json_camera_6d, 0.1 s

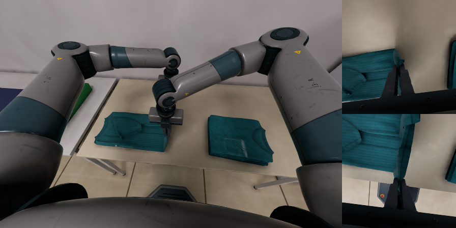R -18 94 574, 0 61 79, 100 7 -5, 7. L 4 -74 705, 1 61 79, 100 7 -6, 7. Base. Head 5 52. Camera 711, 0 -61 -79
{"right": {"position": [-0.018, 0.094, 0.574], "rotation": [0.089, -0.788, 0.609, 0.996, 0.072, -0.053], "gripper": 0.007}, "left": {"position": [0.004, -0.074, 0.705], "rotation": [0.088, -0.787, 0.610, 0.996, 0.066, -0.058], "gripper": 0.007}, "base": [0.000, 0.000, 0.000], "head": [0.088, 0.908]}

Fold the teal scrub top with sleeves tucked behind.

{"right": {"position": [-0.017, 0.094, 0.574], "rotation": [0.090, -0.788, 0.609, 0.996, 0.072, -0.053], "gripper": 0.007}, "left": {"position": [0.005, -0.074, 0.705], "rotation": [0.088, -0.787, 0.610, 0.996, 0.066, -0.059], "gripper": 0.006}, "base": [0.000, 0.003, 0.000], "head": [0.088, 0.908]}
